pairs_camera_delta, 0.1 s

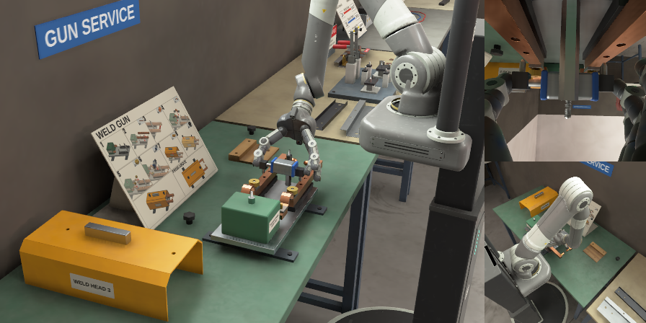R 116 7 1689, -31 84 -44, 92 16 -35, 123, tips 0 -76 176, 30 94 176, 0 70 179, -30 95 176. Base. Camera 851, 0 -91 -42

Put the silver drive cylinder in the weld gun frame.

position x=+1 y=+1 z=+0 rotation rx=+0.0 ry=+0.0 rz=-0.1 grip=-15 thumb thumb_x=+0 thumb_y=+24 thumb_z=+2 index index_x=+0 index_y=+0 index_z=+0 middle middle_x=+0 middle_y=-37 middle_z=-1 ring ring_x=+0 ring_y=+0 ring_z=+0 | base forward=+0 left=+0 turn_left=+0.0
